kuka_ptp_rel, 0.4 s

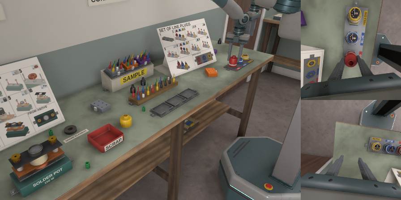R joints 101 67 -121 127 -100 71 -119, 450 -362 138, 0 0 -100, 0 100 0, 60. L joints 97 -3 -128 117 78 -53 -135, 390 -51 57, 0 0 -100, -97 -23 0, 49. Torso joints 778. Base. Camera -267 1393 651, 60 -62 -52, -72 -70 0

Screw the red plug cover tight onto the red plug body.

R: PTP_REL {A1 0.09, A2 -0.01, A3 0.05, A4 0.04, A5 0.10, A6 0.10, A7 0.01}
L: PTP_REL {A1 0.98, A2 -0.54, A3 -1.01, A4 0.43, A5 -0.46, A6 1.59, A7 -7.98}
L: GRIP(59.9)
SET_torso({t1 -0.8})
